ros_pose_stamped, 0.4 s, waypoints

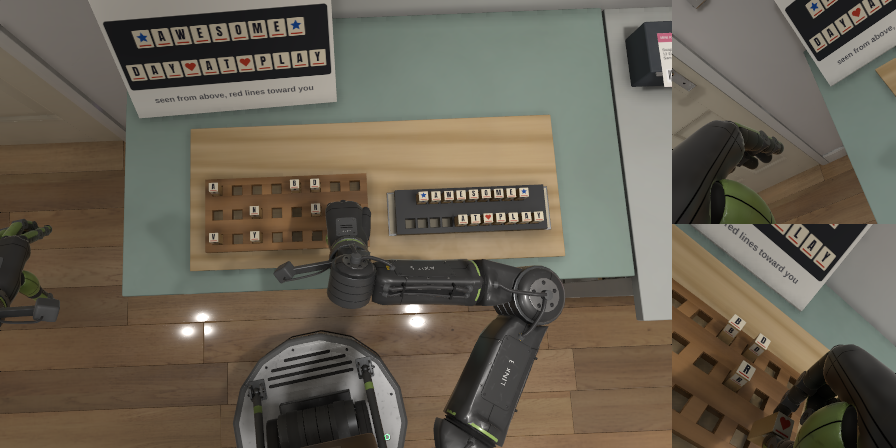R 465 -153 94, 1 -1 -100, 99 -16 1, 5, tips 15 32 124, 16 59 125, 6 43 71, -10 40 63, -21 39 57. L 481 313 244, 0 0 -100, -100 0 0, 96, tips 15 12 123, 21 -106 124, 4 -106 125, -13 -107 122, -28 -104 102. Base. Camera 329 -125 1060, 15 -3 -99, -20 -98 -1
right_pose: {position: {x: 0.4652, y: -0.1527, z: 0.0942}, orientation: {x: 0.761, y: 0.648, z: 0.000, w: 0.004}}
right_gripper: {position: 0.0047}
right_thumb: {thumb_x: 0.0149, thumb_y: 0.0317, thumb_z: 0.1242}
right_index: {index_x: 0.0156, index_y: 0.0594, index_z: 0.1253}
right_middle: {middle_x: 0.0063, middle_y: 0.0435, middle_z: 0.0710}
right_ring: {ring_x: -0.0099, ring_y: 0.0400, ring_z: 0.0635}
right_little: {little_x: -0.0208, little_y: 0.0395, little_z: 0.0569}
left_pose: {position: {x: 0.4810, y: 0.3133, z: 0.2436}, orientation: {x: 0.707, y: -0.707, z: -0.001, w: 0.001}}
left_gripper: {position: 0.0960}
left_thumb: {thumb_x: 0.0151, thumb_y: 0.0120, thumb_z: 0.1231}
left_index: {index_x: 0.0211, index_y: -0.1056, index_z: 0.1242}
left_middle: {middle_x: 0.0040, middle_y: -0.1062, middle_z: 0.1253}
left_ring: {ring_x: -0.0125, ring_y: -0.1069, ring_z: 0.1215}
left_little: {little_x: -0.0281, little_y: -0.1044, little_z: 0.1022}
base: {forward: 0.0000, left: 0.0000, turn_left: 0.000}

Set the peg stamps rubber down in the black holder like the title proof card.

right_pose: {position: {x: 0.4586, y: -0.2298, z: 0.1320}, orientation: {x: 0.761, y: 0.648, z: -0.001, w: 0.004}}
right_gripper: {position: 0.0000}
right_thumb: {thumb_x: 0.0161, thumb_y: 0.0467, thumb_z: 0.1197}
right_index: {index_x: 0.0179, index_y: 0.0453, index_z: 0.1204}
right_middle: {middle_x: 0.0063, middle_y: 0.0436, middle_z: 0.0671}
right_ring: {ring_x: -0.0099, ring_y: 0.0400, ring_z: 0.0595}
right_little: {little_x: -0.0202, little_y: 0.0406, little_z: 0.0539}
left_pose: {position: {x: 0.4806, y: 0.3132, z: 0.2438}, orientation: {x: 0.707, y: -0.707, z: -0.001, w: 0.001}}
